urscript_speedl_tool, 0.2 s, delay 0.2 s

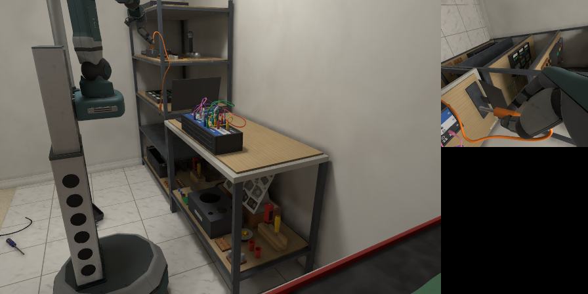R -370 22 1670, 58 80 16, -46 15 88, 1, tips 15 35 123, 16 57 125, 7 45 63. Base. Camera 1339, 0 35 94, 100 0 0

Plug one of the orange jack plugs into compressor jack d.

speedl(in_tool([0.000, 0.000, 0.000, 0.00, 0.00, 0.00]), a=5)
rq_move(254)
set_thumb([0.000, 0.000, 0.000])
set_index([0.000, 0.000, 0.000])
set_middle([0.000, 0.000, 0.000])
set_base([0.000, 0.000, 0.00])
